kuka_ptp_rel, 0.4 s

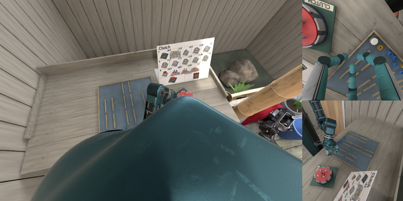R joints 64 9 120 -33 -100 -139, 184 -346 109, 0 -1 -100, 48 88 -1, 27, tips 0 -22 152, 19 11 152, -19 11 153. Torso joints 721. Base. Head -53 63. Camera 69 -50 776, 28 -36 -89, -79 -61 0

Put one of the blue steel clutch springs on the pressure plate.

PTP_REL {A1 -15.89, A2 -9.63, A3 9.59, A4 -3.12, A5 -2.86, A6 4.42}
GRIP(27.2)
